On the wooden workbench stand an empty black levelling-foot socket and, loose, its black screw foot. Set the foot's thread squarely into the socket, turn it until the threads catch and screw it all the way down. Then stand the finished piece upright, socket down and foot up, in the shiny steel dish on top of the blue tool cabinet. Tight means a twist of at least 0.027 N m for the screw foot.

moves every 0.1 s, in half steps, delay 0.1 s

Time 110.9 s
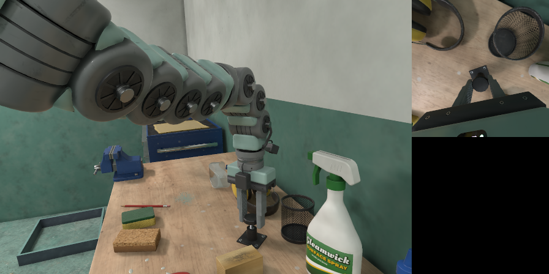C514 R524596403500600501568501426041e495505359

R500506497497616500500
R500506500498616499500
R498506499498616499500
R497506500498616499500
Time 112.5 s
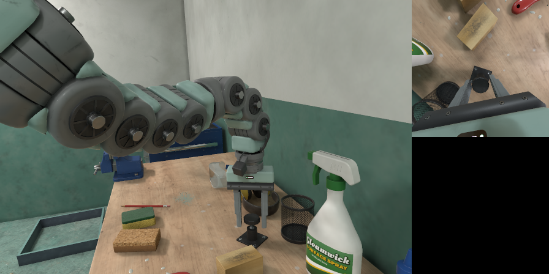C514 R524597402500600500402500517051e486516363

R502496501500392500500
R500496500500388500500
R499498502502386501500
R499498502502386501500
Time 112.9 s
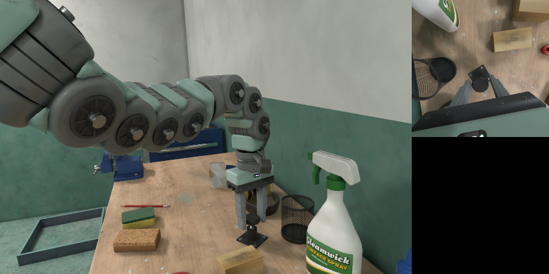C514 R524596402500600500417500445051e486515363

R502498501500386500500
R500500500500386500500e505488497
R500500500500386500500
R500500500500386500500
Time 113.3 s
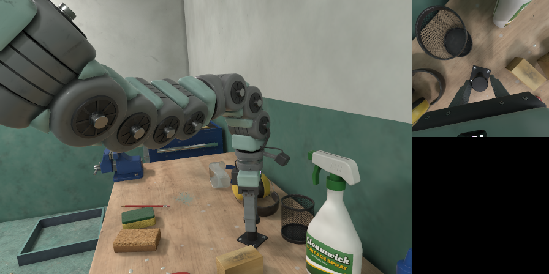C514 R524596402500600500484500401051e487514363

R499500502500386500500
R502500497500386500500
R500500500500386500500e530468485
R499500502500386500500
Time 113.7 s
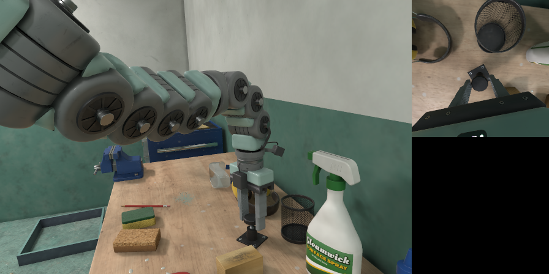C514 R524596402500600500562500422051e489511362

R502498501500388500500
R500500500500390503500
R498500496500392503500
R500498497502390501500
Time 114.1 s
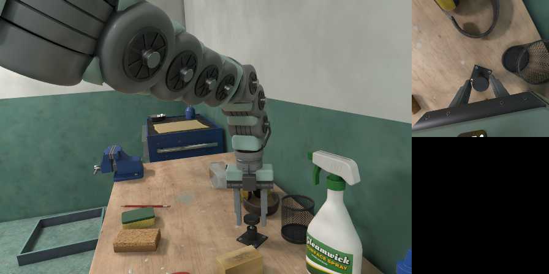C514 R524596403500600499600500491051e499500359

R500498500502388501500
R500498503500386500500
R500500500500386500500
R499500502500386500500
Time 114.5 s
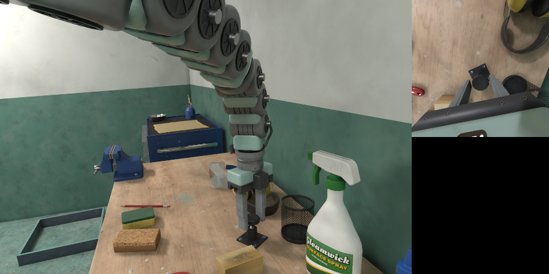C514 R524596402500600500575500566051e506491360

R500500500500388500500
R498500499500386500500
R501500498499386502500
R502500501500386500500
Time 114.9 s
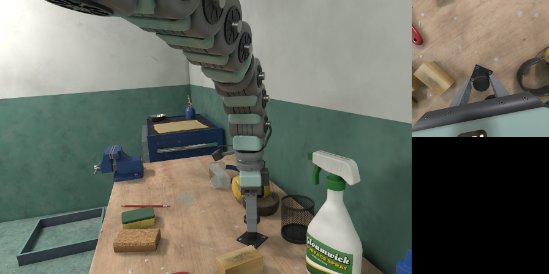C514 R524596402500600500503500600051e506489362

R499500502500386500500
R498500499500390500500
R500498503500424500500
R502500501500466500500
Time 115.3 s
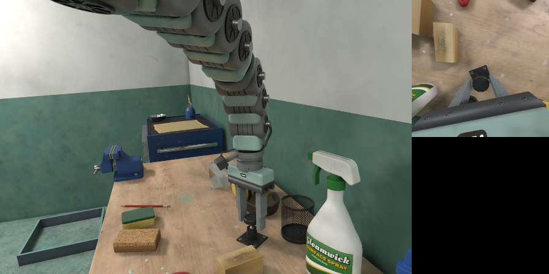C514 R524596402500600500431500573051e507488362

R500500500
R500500500500500500482
R500500500
hold
hold
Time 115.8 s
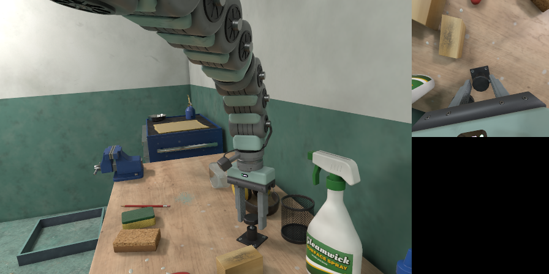C514 R524596403500600500426500567051e507488362

hold
hold
hold
hold
R500502500500532500500
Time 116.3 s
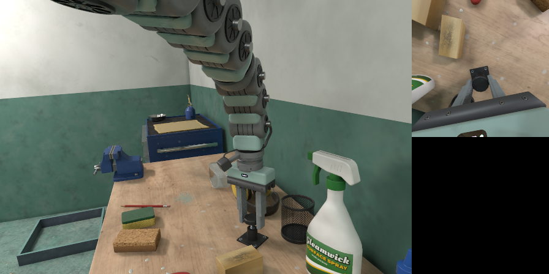C514 R524596402500600500426500567041e507488362

R500502500500564500500
R500504500500590500500
R500506500500606500500
R500506500500614500500e495514493
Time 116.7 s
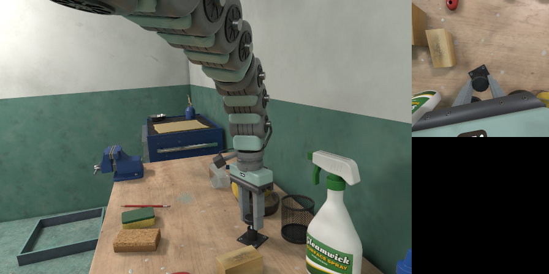C514 R524596403500600500457500590041e507489362

R500506497500614500500
R500506497500614500500
R498506499500614500500
R498506499500614500500
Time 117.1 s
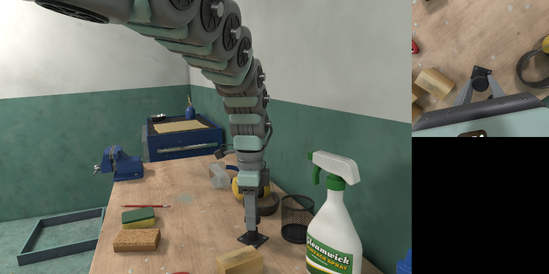C514 R524596403500600500536500593041e506491361

R500506497500616500500
R500506497500616500500e487528487
R498506499500614500500
R498506499500614500500
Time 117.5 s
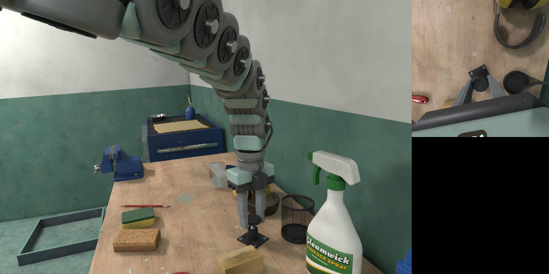C514 R524596403500600500593500537041e505494360

R499506502500614500500e457554497
R499504502500612500500
R497506498500610500500
R498506496498612499500
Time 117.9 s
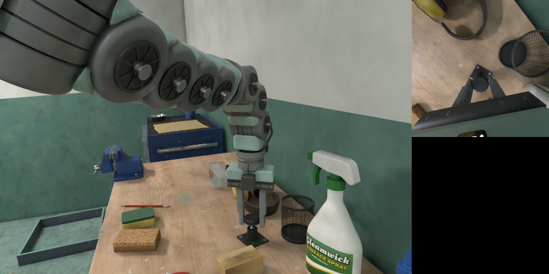C514 R524597403499600501591501457041e497504359

R498506496498614499500
R498506499497614500500
R500506500497610500500
R500506500500592500500
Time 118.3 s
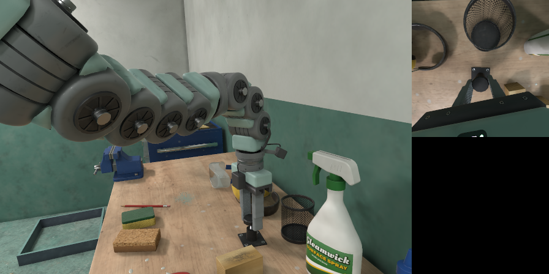C514 R524597402500600500531500405041e488512362

R498506499500572500500
R498506499498562499500
R498506499498558499500
R497506500500558500500
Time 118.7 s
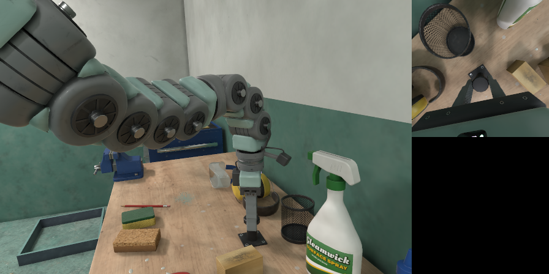C514 R524597402500600501474501403041e487514363

R497506500499558502500
R497506500499558502500
R498504499500558500500
R500504500500558500500
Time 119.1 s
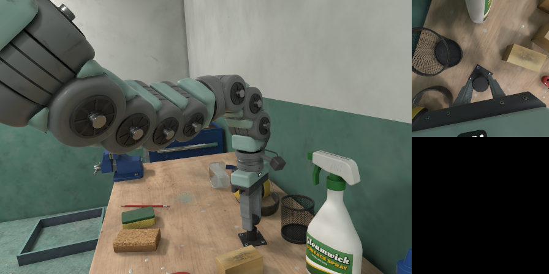C514 R524597402500600500437500422041e486515363

R500504500499556502500
R500504500500556500500
R500504500500556500500
R497504500500538500500
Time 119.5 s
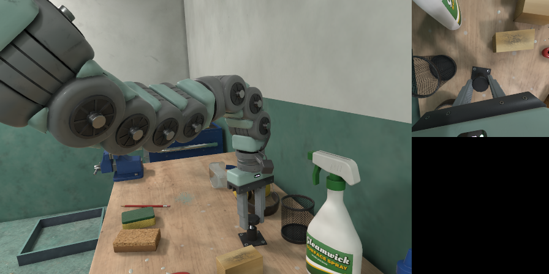C514 R524597402500600501411500454041e486516363

hold
hold
hold
R500506500499506502500
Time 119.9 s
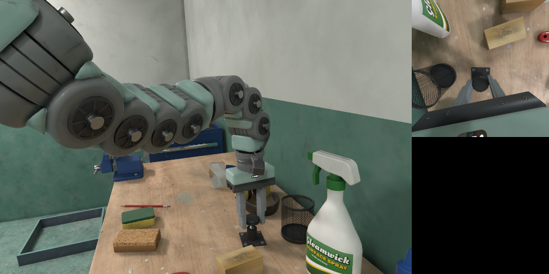C514 R524597402500600501405501470041e486516363

R500508500499514502500
R498508499500532500500
R497508498500548500500
R497508498500556500500
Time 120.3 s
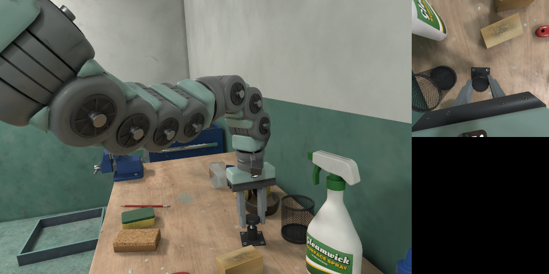C514 R524597403500600500402500481041e486516363

R500508497500554500500
R498508499499542502500
R498508499499528502500
R497508498500522500500
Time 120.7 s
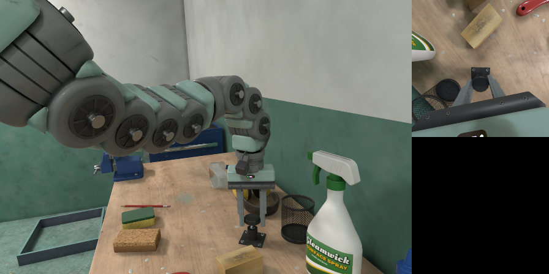C514 R524597403500600500401500517041e486516363

R497508498500520500500
R497508498500520500500
R498508499500518500500
hold
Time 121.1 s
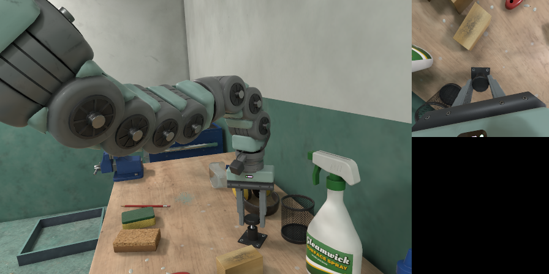C514 R524597403500600501405500532041e486516363

R498500499500498500500
hold
hold
hold
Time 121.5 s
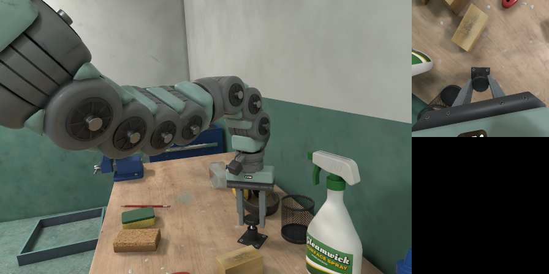C514 R524597402501600501406500534041e486517363

hold
R500500500500500500515
hold
hold
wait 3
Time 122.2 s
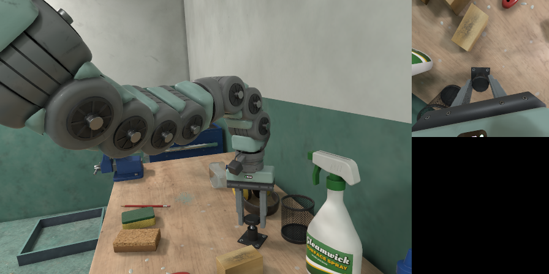C514 R524597402501600501406500534049e486516363

R500500500500492500500
R500502500500458500500
R500502500500422500500
R500500500500402500500
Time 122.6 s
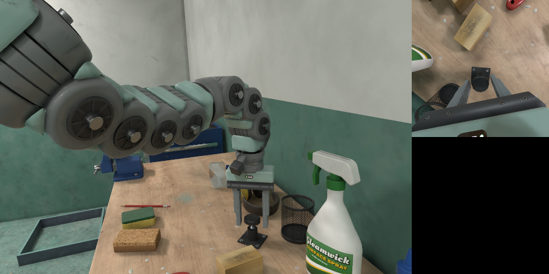C514 R524597402500600501403500523056e486516363

R500498500500398500500
R500500500500398500500
R500500500500398500500
R500500500500398500500
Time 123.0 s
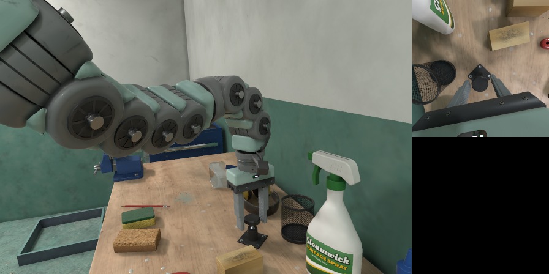C514 R524597402500600501412500453056e486516363

R500500500500398500500
R500500500500398500500
R500500500500398500500
R503500500500398500500
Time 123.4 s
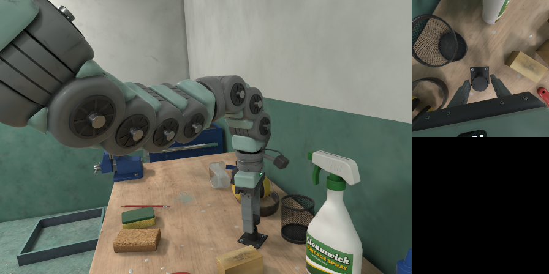C514 R524597402500600500467500406056e486516363

R502500501501404498500
R502500504505430491500
R500500503510458485500
R502502501512474479500
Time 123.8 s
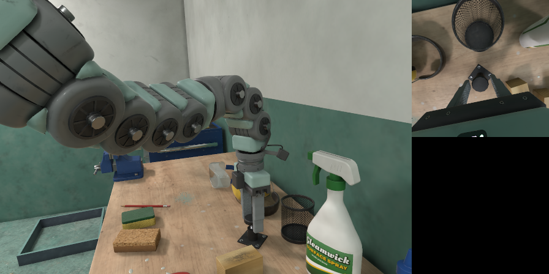C514 R524597403502600502531501405056e485516363

R503504500512478479500e427530486
R500504500512478479500
R501502498512478479500
R502502501513476477500
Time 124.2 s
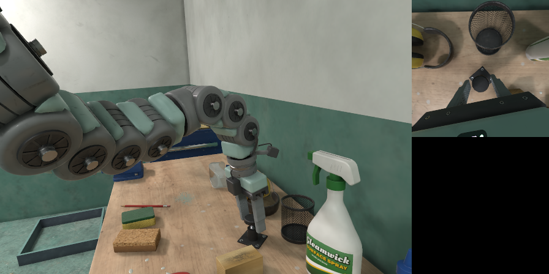C514 R525597403515598512548504412056e471522360

R502502501513476477500
R502500501515478478500
R500500503514478478500
R502498504512478479500
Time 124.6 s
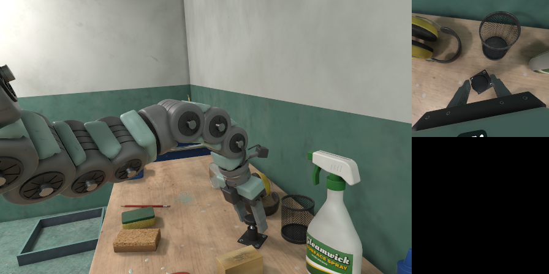C514 R525597403526593525563503422056e460529354

R502498504512478479500
R502498504508486486500
hold
hold
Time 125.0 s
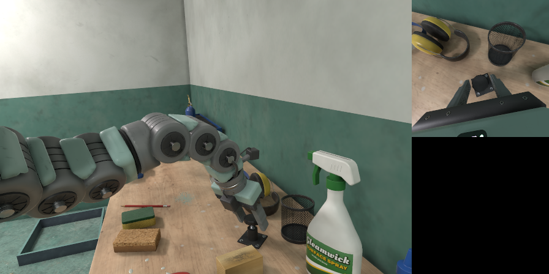C514 R525597404534587536573500432056e453534348

R501502498500500500474
hold
hold
hold
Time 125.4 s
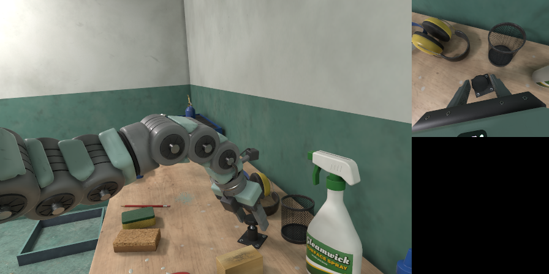C514 R526597404534587537574500432055e453534348

hold
hold
hold
hold
R498478499
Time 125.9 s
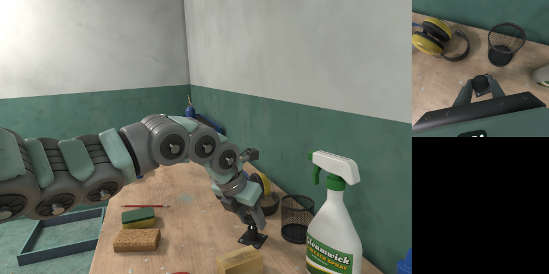C514 R526597404534587537573500432041e453534348

R498452499
R502422501
R500404503
R500394503e501450528
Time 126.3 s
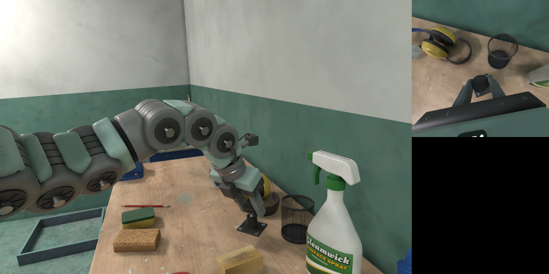C514 R525585404534586537573500432041e452530349

R499396504e504448531
R502392504e511448531
R502394504e514448531
R500412503e508448532
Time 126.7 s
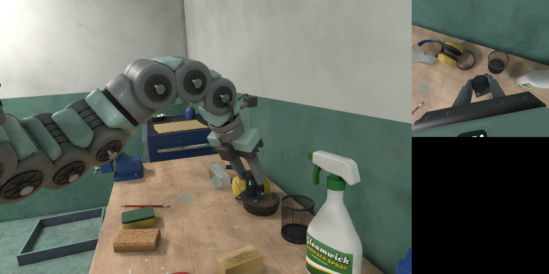C514 R526563404535586537573500432041e453520355

R498438503e501454528
R500464503e499470517
hold
hold
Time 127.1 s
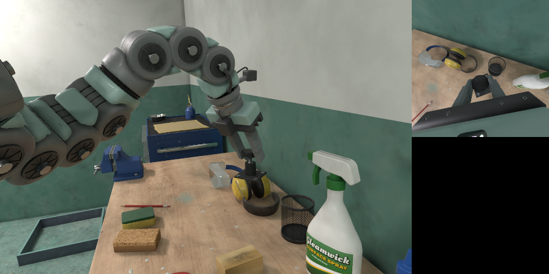C514 R525552404534587537573500432041e454512360

hold
hold
B501502501
B502507504
B505515509
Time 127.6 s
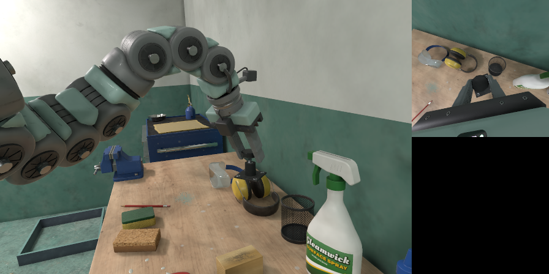C514 R525552405534587537574500432041e454511360

B508524514
B510532519
B512538523
B514544526
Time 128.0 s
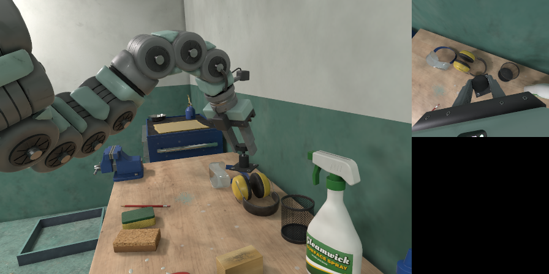C514 R523552422532587538577500436041e453511372

B516551529
B517556533
B518560536
B519563537
